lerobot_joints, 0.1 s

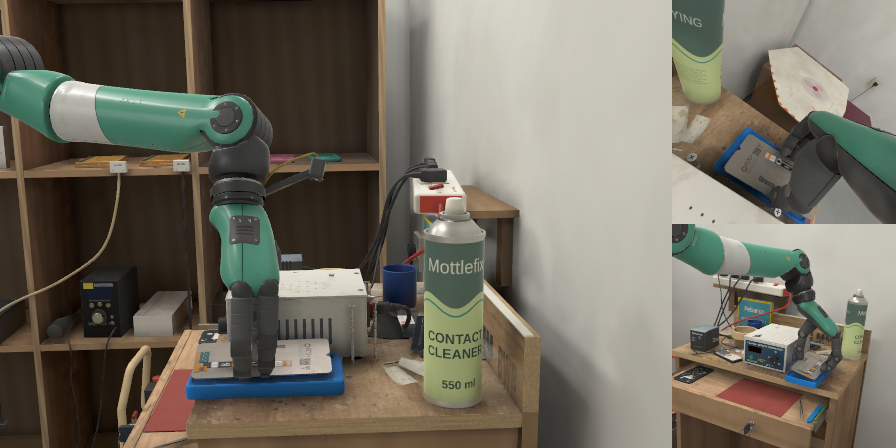R joints -25 43 41 -25 -76 72, 762 245 49, -15 12 -98, 72 -67 -20, 54, tips 21 20 153, 30 93 154, 6 97 155. Camera 1382 -284 340, -67 72 -18, 74 68 -2
{"j1.pos": -24.8, "j2.pos": 43.4, "j3.pos": 40.7, "j4.pos": -24.7, "j5.pos": -75.9, "j6.pos": 71.9, "grip.pos": 45, "thumb_x.pos": 20.9, "thumb_y.pos": 20.5, "thumb_z.pos": 153.1, "index_x.pos": 29.9, "index_y.pos": 93.1, "index_z.pos": 154.4, "middle_x.pos": 5.6, "middle_y.pos": 96.7, "middle_z.pos": 155.1}

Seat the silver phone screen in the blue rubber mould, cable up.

{"j1.pos": -24.9, "j2.pos": 44.7, "j3.pos": 38.3, "j4.pos": -25.0, "j5.pos": -75.6, "j6.pos": 74.2, "grip.pos": 33, "thumb_x.pos": 21.9, "thumb_y.pos": 29.9, "thumb_z.pos": 151.8, "index_x.pos": 29.8, "index_y.pos": 86.4, "index_z.pos": 153.3, "middle_x.pos": 5.7, "middle_y.pos": 91.2, "middle_z.pos": 153.9}
